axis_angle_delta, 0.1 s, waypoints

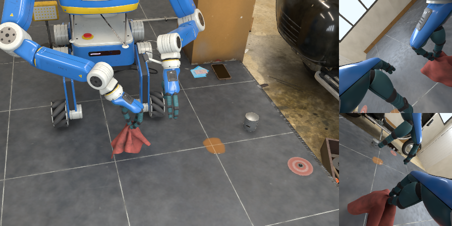R 508 65 191, 0 0 -100, 45 89 0, 0, tips 15 36 125, 22 51 126, 3 46 124. L 483 200 238, 0 0 -100, -100 0 0, 96, tips 15 12 123, 21 -106 124, 4 -106 125. Base. Camera 1494 -73 1070, -74 20 -64, 22 97 5

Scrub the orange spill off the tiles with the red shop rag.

right position: -0.3 6.2 1.7; rotation: 0.19 -0.80 0.57 0.4; thumb: 0.4 3.9 -2.0; index: -0.4 -2.7 -1.4; middle: 0.2 -1.0 -0.6
left position: 0.0 0.0 0.0
